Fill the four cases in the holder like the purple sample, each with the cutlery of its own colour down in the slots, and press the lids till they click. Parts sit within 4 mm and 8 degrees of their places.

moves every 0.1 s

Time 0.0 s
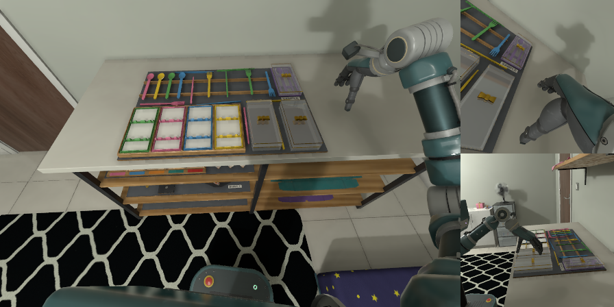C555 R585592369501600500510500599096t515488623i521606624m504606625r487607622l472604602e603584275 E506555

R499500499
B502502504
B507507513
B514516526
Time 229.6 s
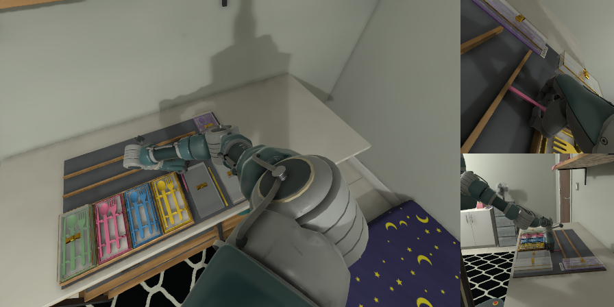C555 R444677352505600502591495542003t517534606i518560608m506543574r490540566l479539560e495605330 E444555

R501504499i501495500
Ri501495500
Rt500502500i500495500
Rt500497500i500495500
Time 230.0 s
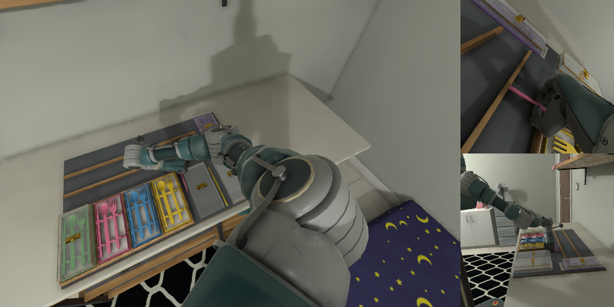C555 R444677353505600502591495542000t517536606i519556608m506543574r490540566l479539560e495605329 E444555

Ri500495500
Rt501500500i500499500r500500499
Rt501504499i501498499m500500498r500500497l500500498
R499503498m500500497
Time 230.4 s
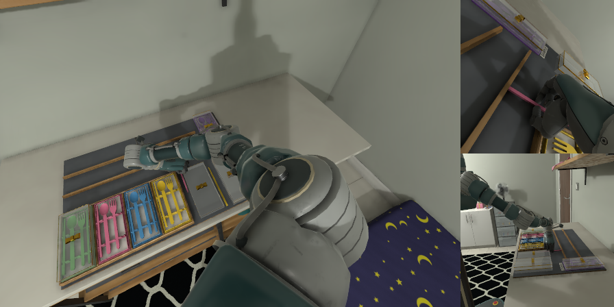C555 R444678352505600502591495542000t517536605i519555607m506543573r490540565l479539558e495605329 E444555

R500500499m500500497r500500497l500500497
R500497499i500497499m500500497r500500497
R500492499m500500497r500500497l501500498
R500486499t500503499m500500497r500500497l501501498
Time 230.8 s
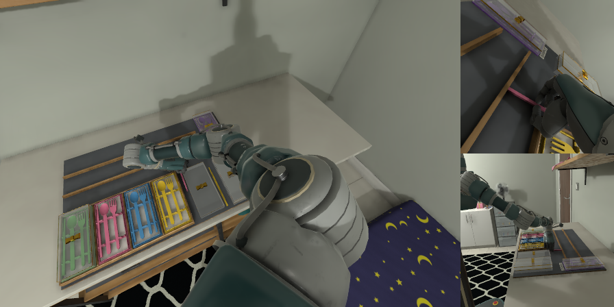C555 R445676352505600502590495542000t518537606i519554607m506543568r490540561l479539556e496605329 E444555

R500481499i500497499m500500497r500500497l500501498
R500479499m500500497l500500498
R500486499i501496498m500501498r500501498l500501498
Rt501504499m500501498
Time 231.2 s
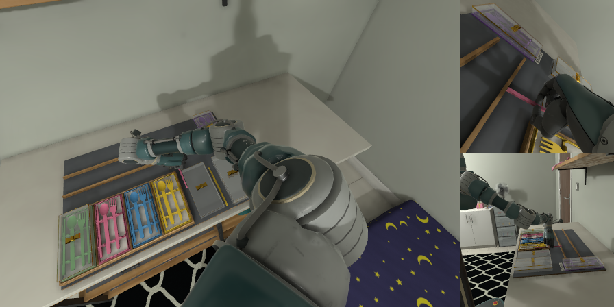C555 R445669352505600502591495542000t517537606i519554608m506544565r490541558l479541553e497602332 E444555

R500500498
Rr499501499
R500500498500499500500
R498497495500494500500
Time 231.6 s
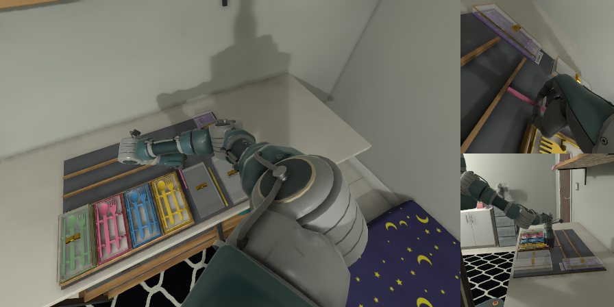C555 R444669352505600502590495543000t518537606i519554608m506544564r490542558l479541552e498602332 E444555

R496493490500488500500e502493506
R494492487500484500500
R493494486500481500500
R492497485500480500500
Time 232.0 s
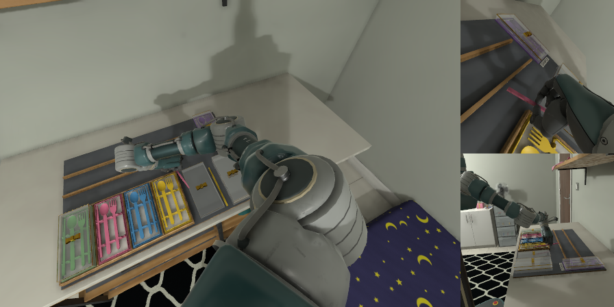C555 R442666347504600503577495563000t518537606i519554608m506544564r490542557l479541552e499601333 E444555

R491497485501480500500
R492498484500480500500
R492499484500479500500
R492499485500480500500
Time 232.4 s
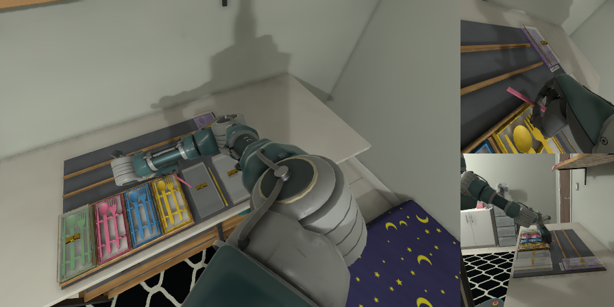C555 R438665341503600504556495583000t518537606i519554608m506544564r490542557l479541552e500600334 E444555

R492499485500480500500e502493506
R491499485500480500500
R491499485500480501500
R492499485500480501500
